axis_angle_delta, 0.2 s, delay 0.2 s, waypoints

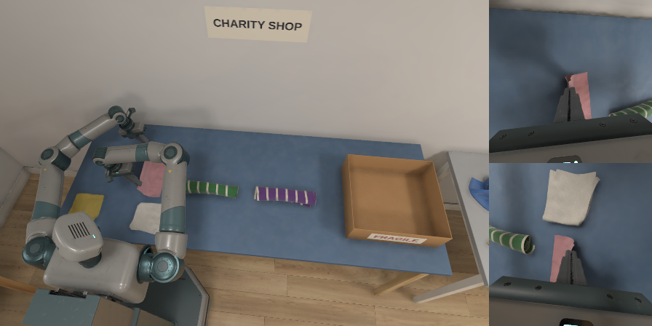R 499 63 908, 2 -32 -95, -5 95 -32, 2. L 734 78 908, 2 -31 -95, 5 -95 31, 2. Base. Camera -157 -568 2245, 53 7 -85, 11 -99 -2

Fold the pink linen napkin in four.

right position: -0.2 3.8 -3.0; rotation: -1.00 -0.04 0.00 7.8; gripper: 0.5
left position: -0.2 3.8 -3.0; rotation: -1.00 -0.03 0.00 8.2; gripper: 0.5
base: 0.0 -0.1 0.0
